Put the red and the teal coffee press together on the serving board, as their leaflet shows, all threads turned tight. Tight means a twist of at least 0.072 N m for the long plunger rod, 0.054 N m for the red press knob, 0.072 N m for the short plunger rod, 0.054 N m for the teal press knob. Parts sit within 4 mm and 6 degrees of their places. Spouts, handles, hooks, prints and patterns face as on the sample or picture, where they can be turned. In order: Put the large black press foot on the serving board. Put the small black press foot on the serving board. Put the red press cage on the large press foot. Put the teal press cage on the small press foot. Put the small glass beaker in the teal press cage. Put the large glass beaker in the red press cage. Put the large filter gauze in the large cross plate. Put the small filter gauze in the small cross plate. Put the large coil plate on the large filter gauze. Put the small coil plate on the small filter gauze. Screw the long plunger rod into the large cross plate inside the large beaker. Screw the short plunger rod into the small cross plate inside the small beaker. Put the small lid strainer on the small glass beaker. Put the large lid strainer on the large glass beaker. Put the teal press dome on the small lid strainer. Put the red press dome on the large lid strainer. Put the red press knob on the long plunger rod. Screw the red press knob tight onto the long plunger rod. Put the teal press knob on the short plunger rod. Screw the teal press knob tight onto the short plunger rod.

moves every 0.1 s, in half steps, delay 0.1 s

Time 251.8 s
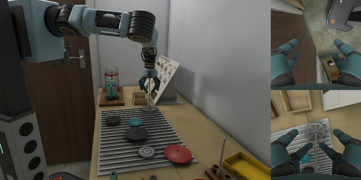C518 R521579486500600508600499501078t519453631i519547631m481516631r481485631e506496411 L374551546500600500482500402080t519548631i519452631m481452631r481548631e298494538

R480502488501358502500
R484502488501382502500
R491502491501428502500
hold
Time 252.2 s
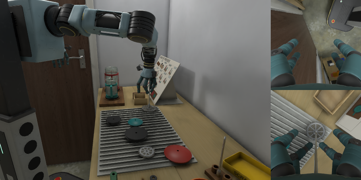C518 R518579484494600505568500573078t519453631i519547631m481516631r481485631e506496411 L374551546500600500482500402080t519548631i519452631m481452631r481548631e298494538

hold
R499502498500498500500
hold
hold
Rm500493500r500507500
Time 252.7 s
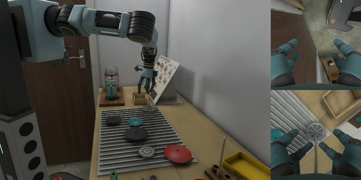C518 R517579484494600505558500582078t519453631i519547631m481516631r481485631e506496411 L374551546500600500482500402080t519548631i519452631m481452631r481548631e298494538

Rm500485494r500515494
Rm500485494r500515494
Rm500486493r500514493
Rm500486493r500514493
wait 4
R502502504500536500500
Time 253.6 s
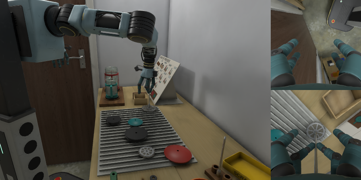C518 R517579484494600505558500582078t519453631i519547631m481508629r481492630e506496411 L374551546500600500482500402080t519548631i519452631m481452631r481548631e298494538

R506502506500572500500
R509502509500598500500
R513502507501606502500
R514502504501608502500
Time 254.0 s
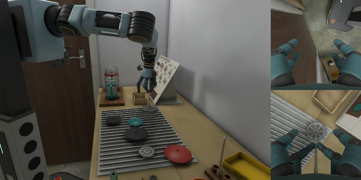C518 R518579485496600506581500559078t519453631i519547631m481508629r481492630e506497411 L374551546500600500482500402080t519548631i519452631m481452631r481548631e298494538

R515502503502608499500
R516502500502608499500
R515502499502608499500
R515502494500608500500
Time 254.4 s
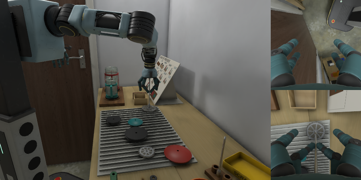C518 R521579486500600508600500498078t519453631i519547631m481508629r481492630e506497411 L374551546500600500482500402080t519548631i519452631m481452631r481548631e298494538

R514502492500608500500
R512502489500608500500
R511502487502610499500e503492501
R509502486502610499500
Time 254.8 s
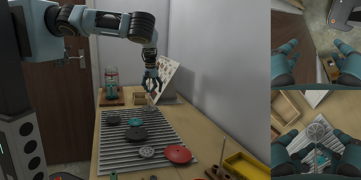C518 R524579485505600506579500439078t519453631i519547631m481508629r481492630e506497411 L374551546500600500482500402080t519548631i519452631m481452631r481548631e298494538

R508502485502610499500
R504502482500608500500
R502502483500608500500
R499502482499608498500
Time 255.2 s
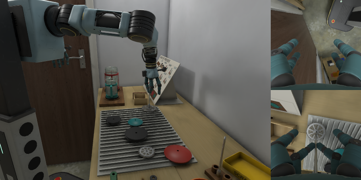C518 R525579482507600502526500403078t519453631i519547631m481508629r481492630e506496411 L374551546500600500482500402080t519548631i519452631m481452631r481548631e298494538

R497502481499608498500
R495502482500610500500
R493502483500610500500
R490502485500610500500
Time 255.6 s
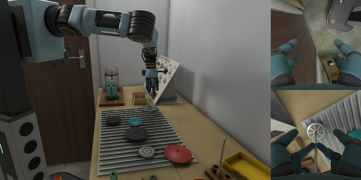C518 R525579479507600497462500407078t519453631i519547631m481508629r481492630e506496411 L374551546500600500482500402080t519548631i519452631m481452631r481548631e298494538

R488502486499608498500
R484502488499608498500
R485502490500608500500
R483502493500608500500
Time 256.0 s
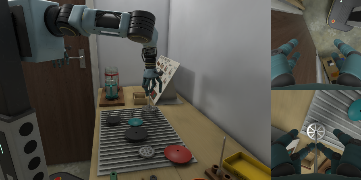C518 R523579477504600493414500449078t519453631i519547631m481508629r481492630e506496411 L374551546500600500482500402080t519548631i519452631m481452631r481548631e298494538

R484502495498610501500
R483502498498610501500
R482502501498610501500
R483502502500608500500
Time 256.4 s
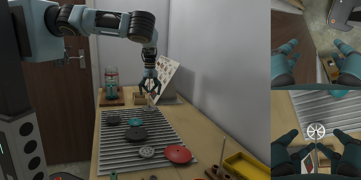C518 R521579477499600492401500511078t519453631i519547631m481508629r481492630e506497411 L374551546500600500482500402080t519548631i519452631m481452631r481548631e298494538

R485502506500608500500
R486502508500608500500
R487502509498610501500
R490502510498610501500
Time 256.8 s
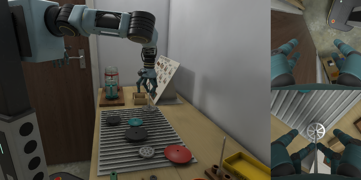C518 R518579478495600495428500569078t519453631i519547631m481508629r481492630e506497411 L374551546500600500482500402080t519548631i519452631m481452631r481548631e298494538

R492502511501604502500
R495502507501572502500
R497502504500538500500
hold
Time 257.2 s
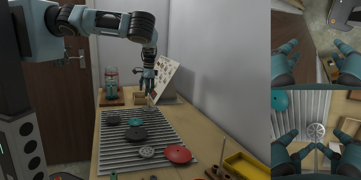C518 R517579480492600498478500598078t519453631i519547631m481508629r481492630e506497411 L374551546500600500482500402080t519548631i519452631m481452631r481548631e298494538

hold
hold
hold
Rm500507499r500494499
Rm500506499
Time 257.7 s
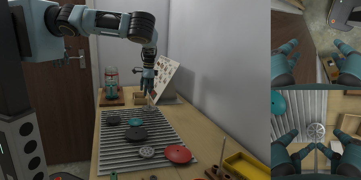C518 R517579480492600499484500599078t519453631i519547631m481508629r481492630e506497411 L374551546500600500482500402080t519548631i519452631m481452631r481548631e298494538

Rm500506499r500494499
Rm500506501r500493501
Rm500503502r500497502
Rm500501502r500499502
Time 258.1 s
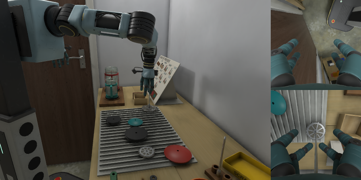C518 R517579480492600499484500599078t519453631i519547631m481516629r481484629e506497411 L374551546500600500482500402080t519548631i519452631m481452631r481548631e298494538

hold
Rm500499501r500501501
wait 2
R500502491500454500500
R503502485500406500500
R507502480498372501500
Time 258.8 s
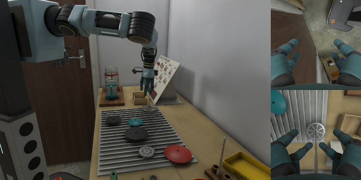C518 R517579480493600498478500598078t519453631i519547631m481516631r481484631e506497411 L374551546500600500482500402080t519548631i519452631m481452631r481548631e298494538

R511502483498360501500
R515502485498358501500
R517502489498358501500
R519502492498358501500e503496505
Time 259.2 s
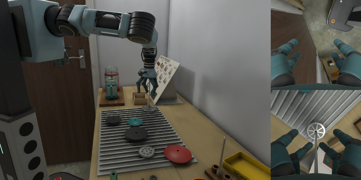C518 R519579477496600493415500553078t519453631i519547631m481515631r481484631e506497411 L374551546500600500482500402080t519548631i519452631m481452631r481548631e298494538

R519502497500358500500
R519502501500358500500
R518502504499358498500
R516502509499358498500
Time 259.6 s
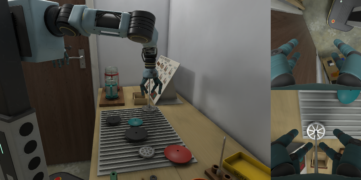C518 R522579477502600493404500472078t519453631i519547631m481515631r481484631e506496411 L374551546500600500482500402080t519548631i519452631m481452631r481548631e298494538

R514502513499358498500
R509502516500358500500
R505502518500356500500
R501502520500356500500
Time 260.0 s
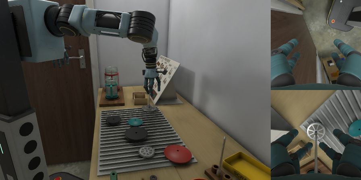C518 R525579479507600496457500410078t519453631i519547631m481515631r481484631e506496411 L374551546500600500482500402080t519548631i519452631m481452631r481548631e298494538

R499502519501358497500
R493502517502358499500
R488502516502358499500
R484502513502358499500
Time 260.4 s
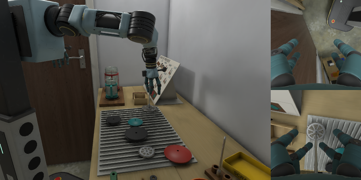C518 R525579483507600503540500408078t519453631i519547631m481515631r481484631e506497412 L374551546500600500482500402080t519548631i519452631m481452631r481548631e298494538

R482502512502358499500
R481502508502358499500
R480502504500358500500
R478502498500358500500
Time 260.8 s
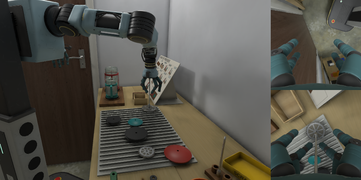C518 R522579485502600507595500469078t519453631i519547631m481515631r481484631e506497411 L374551546500600500482500402080t519548631i519452631m481452631r481548631e298494538

R477502494501356502500
R479502491501356502500
R482502487501364502500
R487502489500404500500
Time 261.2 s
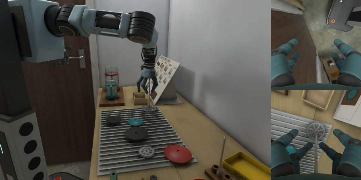C518 R519579485496600507586500551078t519453631i519547631m481515631r481484631e506497411 L374551546500600500482500402080t519548631i519452631m481452631r481548631e298494538

hold
hold
R497502499501496502500
hold
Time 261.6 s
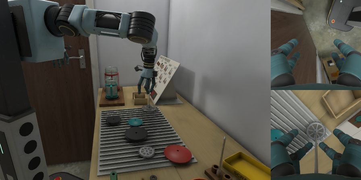C518 R518579484494600504558500581078t519453631i519547631m481515631r481484631e506497411 L374551546500600500482500402080t519548631i519452631m481452631r481548631e298494538

hold
hold
Rm500485494r500515494
hold
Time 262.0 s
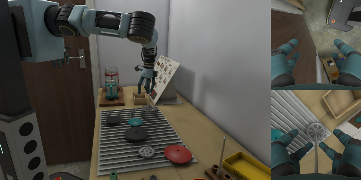C518 R517579484493600505558500582078t519453631i519547631m481515631r481485631e506497411 L374551546500600500482500402080t519548631i519452631m481452631r481548631e298494538

Rm500486494r500514494
Rm500486493r500514493
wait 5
R502502504500536500500
R506502506500572500500
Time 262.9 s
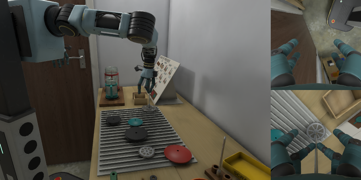C518 R517579484493600505559500581078t519453631i519547631m481509629r481492629e506497411 L374551546500600500482500402080t519548631i519452631m481452631r481548631e298494538

R509502509500598500500
R513502507500606500500
R514502504500608500500
R515502503502608499500
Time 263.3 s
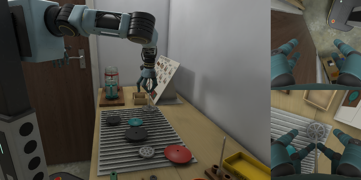C518 R519579485497600507593500538078t519453631i519547631m481509629r481492629e506497411 L374551546500600500482500402080t519548631i519452631m481452631r481548631e298494538

R516502500502608499500
R515502499502608499500
R515502494500608500500
R514502492500608500500
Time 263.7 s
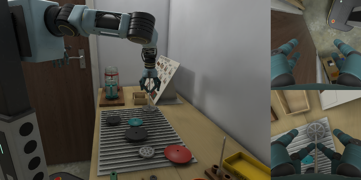C518 R522579486502600508597500475078t519453631i519547631m481509629r481492629e506497411 L374551546500600500482500402080t519548631i519452631m481452631r481548631e298494538

R512502489500608500500
R511502487500610500500
R510502485500610500500
R508502485499610498500
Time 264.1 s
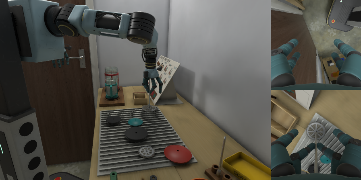C518 R525580484506600505562500421078t519453631i519547631m481509629r481492629e506497411 L374551546500600500482500402080t519548631i519452631m481452631r481548631e298494538

R505502484499608498500
R501502481499608498500
R499502482500608500500
R497502481500608500500
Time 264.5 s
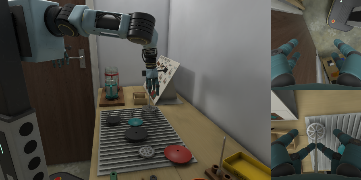C518 R526580481508600500502500400078t519453631i519547631m481509629r481492629e506498411 L374551546500600500482500402080t519548631i519452631m481452631r481548631e298494538

R495502482500608500500
R492502481499610498500
R489502483499610498500
R487502484500608500500
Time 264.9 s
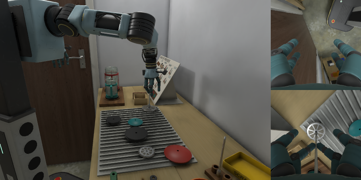C518 R525580479506600495441500419078t519453631i519547631m481509629r481492629e506498411 L374551546500600500482500402080t519548631i519452631m481452631r481548631e298494538

R484502488500608500500
R484502491498608501500
R483502493498610501500
R482502496498608501500
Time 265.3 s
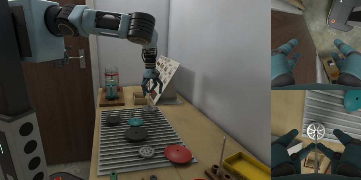C518 R523580477502600493404500471078t519453631i519547631m481509629r481492629e506498411 L374551546500600500482500402080t519548631i519452631m481452631r481548631e298494538

R481502499500608500500
R482502501500608500500e503496505
R481502503500610500500
R483502507498610501500
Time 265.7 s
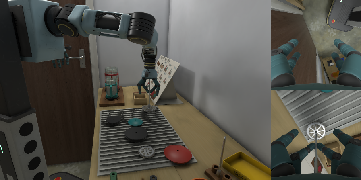C518 R520580477497600493406500535078t519453631i519547631m481509629r481492629e506498411 L374551546500600500482500402080t519548631i519452631m481452631r481548631e298494538

R484502509498608501500
R485502510500608500500
R489502513500608500500
R491502512501602502500
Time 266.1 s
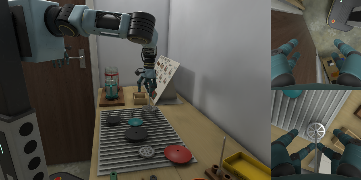C518 R517580479494600496446500584078t519453631i519547631m481509629r481492629e506497411 L374551546500600500482500402080t519548631i519452631m481452631r481548631e298494538

R494502510501572502500
R496502505501538502500
R496502502500514500500
hold
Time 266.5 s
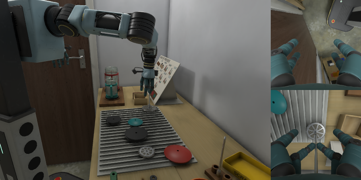C518 R517580480492600499483500599078t519453631i519547631m481509629r481492629e506497411 L374551546500600500482500402080t519548631i519452631m481452631r481548631e298494538

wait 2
Rm500507499r500493499
Rm500506499r500494499
Rm500506499r500494499
Rm500506501r500493501
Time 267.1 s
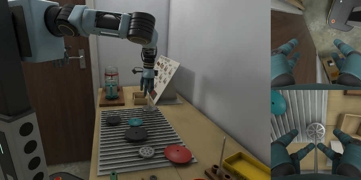C518 R517580480492600499484500599078t519453631i519547631m481512628r481488628e506497411 L374551546500600500482500402080t519548631i519452631m481452631r481548631e298494538

Rm500503502r500497502
Rm500501503r500499503
Rm500499502r500501502
hold
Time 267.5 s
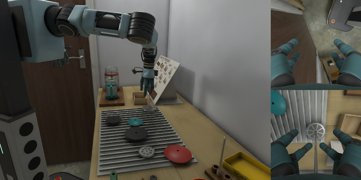C518 R517580480492600499484500599078t519453631i519547631m481517630r481484630e506497411 L374551546500600500482500402080t519548631i519452631m481452631r481548631e298494538

hold
hold
R500502491500454500500
R503502485500406500500
R508502482500372500500
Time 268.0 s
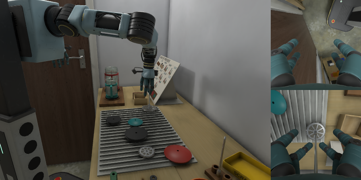C518 R517580480492600498478500598078t519453631i519547631m481516631r481484631e506497411 L374551546500600500482500402080t519548631i519452631m481452631r481548631e298494538

R511502483498360501500
R515502485498358501500
R517502489497358499500
R517502493500358500500
